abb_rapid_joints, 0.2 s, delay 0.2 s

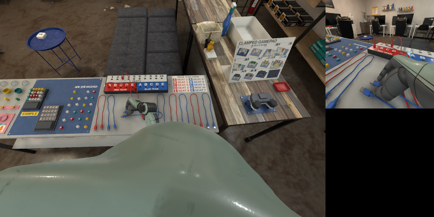R joints -27 -2 99 34 -60 2, 446 352 19, -27 50 -82, 88 48 0, 10, tips 20 35 148, 21 77 150, 8 52 90, -13 48 79. Torso joints 616. Base. Camera 92 14 847, 46 11 -88, 23 -97 0
MoveAbsJ [-26.5,-1.8,98.6,33.6,-59.9,2.5], vmax, fine, tool0;
g_MoveTo 10.3;
Set_thumb [20.1,35.4,148.5];
Set_index [20.7,77.3,150.1];
Set_middle [8.2,52.4,89.8];
Set_ring [-13.4,48.4,79.5];
Set_torso [615.7];
Set_base [0.0,0.0,0.0];

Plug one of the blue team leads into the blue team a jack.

MoveAbsJ [-26.6,-1.8,98.3,33.6,-59.7,2.4], vmax, fine, tool0;
g_MoveTo 4.0;
Set_thumb [19.3,39.4,148.5];
Set_index [20.7,72.3,150.1];
Set_middle [7.4,52.5,89.8];
Set_ring [-13.4,48.0,78.8];
